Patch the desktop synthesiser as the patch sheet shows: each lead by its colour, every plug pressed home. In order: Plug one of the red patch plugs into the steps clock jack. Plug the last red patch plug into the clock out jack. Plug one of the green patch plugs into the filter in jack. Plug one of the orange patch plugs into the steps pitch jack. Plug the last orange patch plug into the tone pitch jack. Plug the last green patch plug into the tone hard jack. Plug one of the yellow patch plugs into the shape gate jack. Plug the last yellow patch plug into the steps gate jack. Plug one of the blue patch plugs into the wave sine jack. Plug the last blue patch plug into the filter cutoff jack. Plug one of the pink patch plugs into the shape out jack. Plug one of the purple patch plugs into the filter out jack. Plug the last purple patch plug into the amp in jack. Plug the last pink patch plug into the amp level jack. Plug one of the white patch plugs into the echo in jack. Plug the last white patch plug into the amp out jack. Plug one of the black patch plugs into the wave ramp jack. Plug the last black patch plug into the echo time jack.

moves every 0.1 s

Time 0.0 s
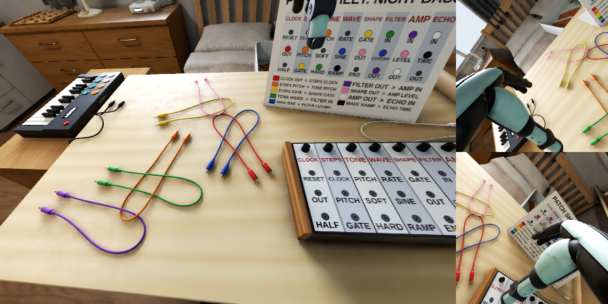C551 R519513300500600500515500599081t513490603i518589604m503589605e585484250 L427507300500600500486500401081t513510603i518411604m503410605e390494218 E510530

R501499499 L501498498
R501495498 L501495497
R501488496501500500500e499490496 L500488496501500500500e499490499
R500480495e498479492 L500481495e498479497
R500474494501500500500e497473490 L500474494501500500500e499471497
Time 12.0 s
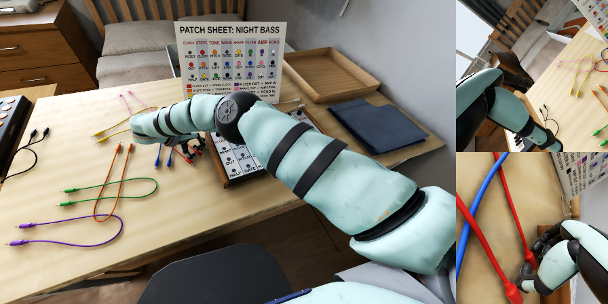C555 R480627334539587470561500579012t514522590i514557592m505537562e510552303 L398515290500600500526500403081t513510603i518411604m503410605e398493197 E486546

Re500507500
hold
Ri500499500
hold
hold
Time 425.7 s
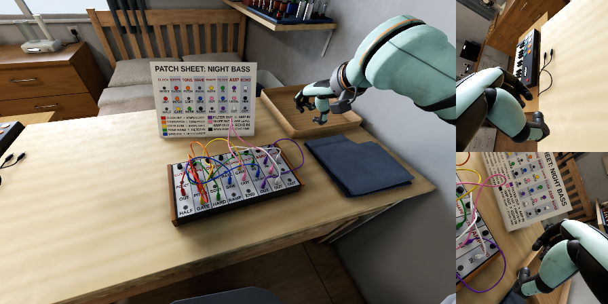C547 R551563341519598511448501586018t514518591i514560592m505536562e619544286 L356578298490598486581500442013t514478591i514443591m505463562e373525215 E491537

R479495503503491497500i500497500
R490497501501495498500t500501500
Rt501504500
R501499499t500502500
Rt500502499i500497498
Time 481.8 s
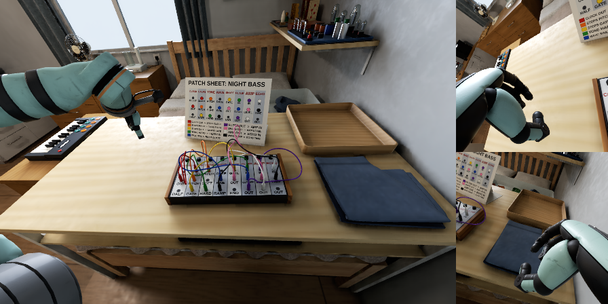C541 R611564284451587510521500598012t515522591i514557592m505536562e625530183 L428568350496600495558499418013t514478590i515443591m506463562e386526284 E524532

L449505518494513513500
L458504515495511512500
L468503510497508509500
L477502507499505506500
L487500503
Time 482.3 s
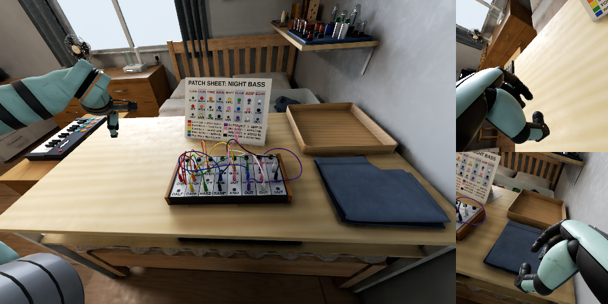C541 R611564284451587510521500598012t515522591i514557592m505536562e625530183 L407570357477597489542499409013t514478590i515443591m506463562e382530280 E524532

hold
hold
hold
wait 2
L501499499
hold
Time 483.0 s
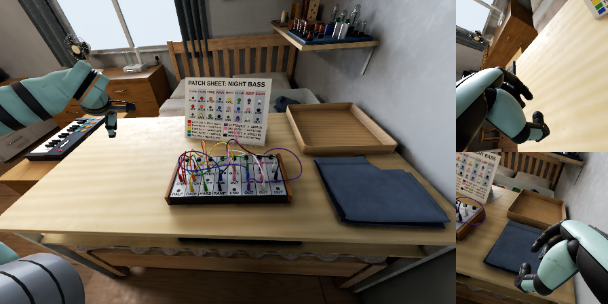C541 R611564284451587510521500598012t515522591i514557592m505536562e625530183 L406570357476597489541500409013t514478590i515443591m506463562e382531280 E524532

hold
hold
hold
hold
hold
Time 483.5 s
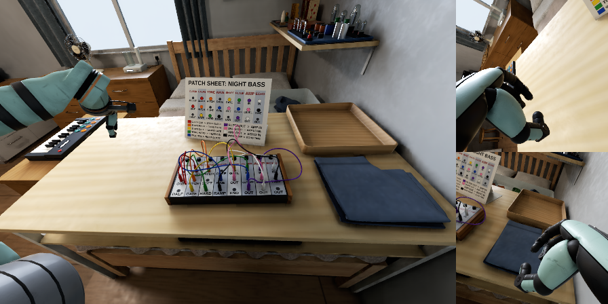C541 R611564284451587510521500598012t515522591i514557592m505536562e625530183 L406570357476597489541500409013t514478590i515443591m506463562e382531280 E524532

hold
hold
hold
hold
hold
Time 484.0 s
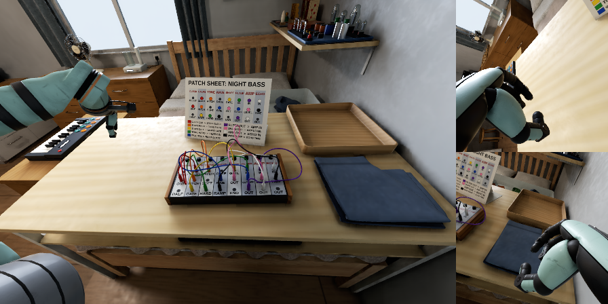C541 R611564284451587510521500598012t515522591i514557592m505536562e625530183 L406570357476597489542500409013t514478590i515443591m506463562e382531280 E524532

done
